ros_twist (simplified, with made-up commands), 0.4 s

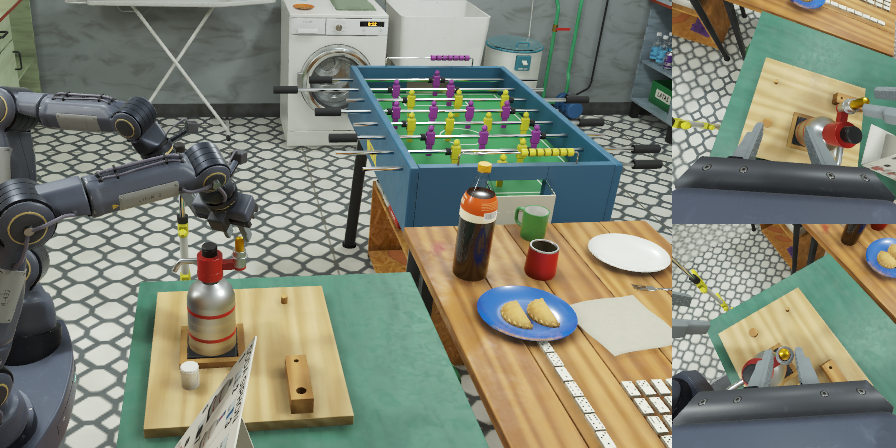R 534 27 310, 25 47 -85, 89 -46 0, 30. L 446 164 310, 50 -1 -87, 17 -98 10, 58. Base. Camera 499 -1351 1041, 15 88 -46, 99 -14 5

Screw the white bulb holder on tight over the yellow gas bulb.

right_twist: {linear: {x: -0.085, y: -0.159, z: 0.074}, angular: {x: -0.02, y: 0.02, z: -0.24}}
right_gripper: {position: 0.030}
left_twist: {linear: {x: -0.001, y: -0.001, z: -0.001}, angular: {x: -0.97, y: 0.01, z: 1.71}}
left_gripper: {position: 0.058}
cmd_vel: {linear: {x: 0.000, y: 0.000}, angular: {z: 0.000}}
